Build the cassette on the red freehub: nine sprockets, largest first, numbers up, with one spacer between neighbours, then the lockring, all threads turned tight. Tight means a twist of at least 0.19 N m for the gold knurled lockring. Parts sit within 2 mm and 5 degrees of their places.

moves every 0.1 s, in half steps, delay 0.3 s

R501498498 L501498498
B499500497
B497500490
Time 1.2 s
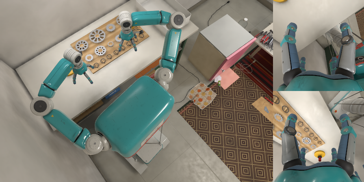C569 R484764439500600500429500429126t500427623i572500623m500572623r428500623e555723444 L416768383500600499570500571126t500573623i573500623m500427623r427500623e382726321

B495500478
R506496496 L505496498 B492500467
R505496498 B489499458
L503496499 B487498449
B485496439
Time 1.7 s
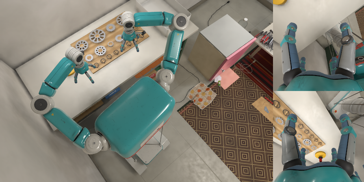C569 R492764438500600500425500433126t500427623i572500623m500572623r428500623e563723439 L420769386500600499574500567126t500573623i573500623m500427623r427500623e384726325

R502498501 L502498501 B483495430
R503498499 B482494419
B481493409
L502498501 B480491403
R500498500 B480489397
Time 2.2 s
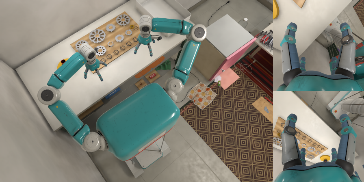C569 R518764429500600500414500448126t500427623i572500623m500572623r428500623e588723417 L438768391500600499585500552126t500573623i573500623m500427623r427500623e391726338

B480487395
B481485395
B482483398
R500498500 B484481402
B487479408
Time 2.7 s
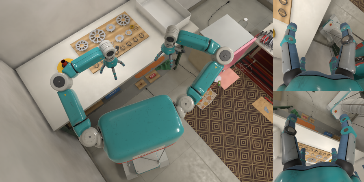C569 R552764408499600500404499473126t500427623i572500623m500572623r428500623e616723378 L465768394500600499596500527126t500573623i573500623m500427623r427500623e405726356

B489477415
B491476421
B493474431
B495472447
R498498504 B497471462
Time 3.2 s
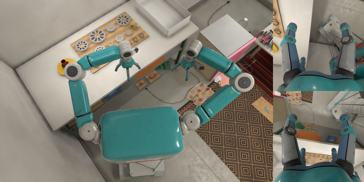C569 R576764386500600500400500497126t500427623i572500623m500572623r428500623e630723342 L487768393500600499600500504126t500573623i573500623m500427623r427500623e421726370

B500470474
R499498502 L500498500
hold
hold
L498496495
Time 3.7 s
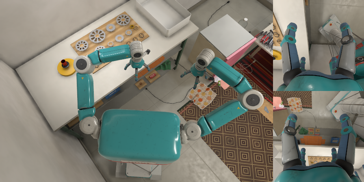C569 R585764377499600500400499508126t500427623i572500623m500572623r428500623e634723326 L499769393499600499600501492126t500573623i573500623m500427623r427500623e429726378

hold
hold
hold
hold
B500500500
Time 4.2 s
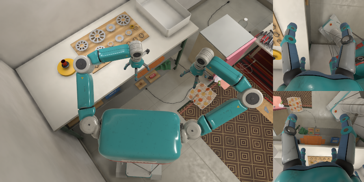C569 R584764378500600500400500507126t500427623i572500623m500572623r428500623e634723328 L497768393500600499600500494126t500573623i573500623m500427623r427500623e428726377

B501500496
B504500489
B507500479
R501498498 B510499471
B513498464
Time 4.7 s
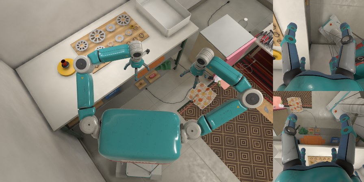C569 R585764377500600500400500509126t500427623i572500623m500572623r428500623e634723326 L498768394500600499600500492126t500573623i573500623m500427623r427500623e429726379

R503498499 L503498499 B516496458
B518495454
B521493452
B523491452
B523490449
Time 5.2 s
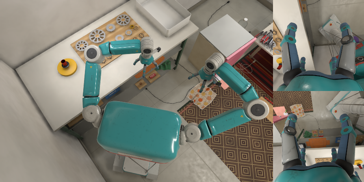C569 R600764368500600500404500527126t500427623i572500623m500572623r428500623e639723309 L517768400499600499597500474126t500573623i573500623m500427623r427500623e447726398

B524488445
L501498498 B526485445
B526483443
B525481441
B525479442
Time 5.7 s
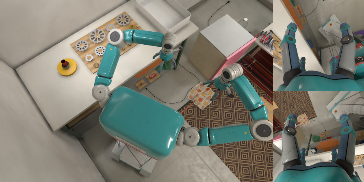C569 R620764351500600500416500554126t500427623i572500623m500572623r428500623e640723285 L551768406499600500584500446126t500573623i573500623m500427623r427500623e479726424

R499498497 B524476446
L502498501 B523474449
B522472452
B519469457
B516467463
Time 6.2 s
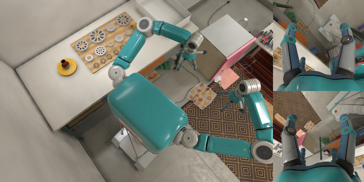C569 R634764330500600500435499576126t500427623i572500623m500572623r428500623e634723261 L584768403499600500565500424126t500573623i573500623m500427623r427500623e521726440

R500496500 B514465472
B512463480
B510462488
B509460495
B507459505
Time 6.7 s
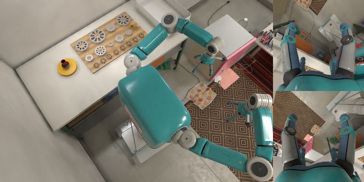C569 R639764316500600500450499587126t500427623i572500623m500572623r428500623e625723246 L604768396499600500550500414126t500573623i573500623m500427623r427500623e552726445

B504458514
L495496502
hold
L501498494
hold
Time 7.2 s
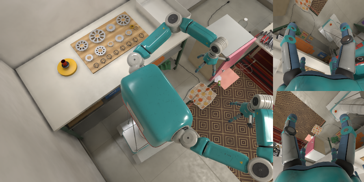C569 R640763317500600500450500587126t500427623i572500623m500572623r428500623e628723248 L604768398499600500551500414126t500573623i573500623m500427623r427500623e552726446

hold
hold
hold
hold
hold
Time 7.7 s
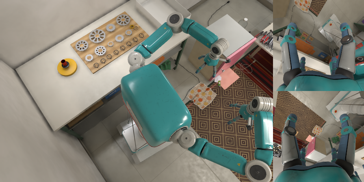C569 R640764314500600500452500588126t500427623i572500623m500572623r428500623e624723245 L606768395499600500548500412126t500573623i573500623m500427623r427500623e556726445

B500500500
L496496498
L490490493496500500500
R503498508500498500500 L493484510490496502500
L491482518483494503500
